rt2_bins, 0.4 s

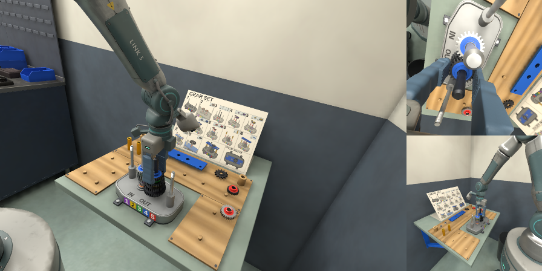R 380 -268 108, 8 -2 -100, 95 -31 8, 48. Base. Camera -104 -390 503, 89 0 -45, 8 -98 16

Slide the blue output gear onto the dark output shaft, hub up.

0 128 128 127 128 128 128 90 128 128 128
